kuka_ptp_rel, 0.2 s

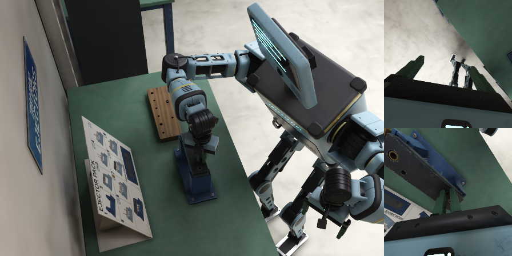R joints 129 29 -87 105 101 -96 -137, 471 -100 168, 0 0 -100, -54 84 0, 11. L joints 146 72 -83 115 -67 115 -122, 387 372 278, -1 0 -100, 17 -99 0, 110. Torso joints 375. Base. Camera 1078 647 1510, -38 -51 -77, -79 62 -1

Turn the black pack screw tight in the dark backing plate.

R: PTP_REL {A1 0.38, A2 -0.11, A3 -1.05, A4 -0.06, A5 0.15, A6 0.91, A7 23.83}
R: GRIP(0.1)
L: PTP_REL {A1 -0.31, A2 0.15, A3 -0.20, A4 0.18, A5 -0.21, A6 -0.29, A7 -0.11}
SET_torso({t1 2.1})
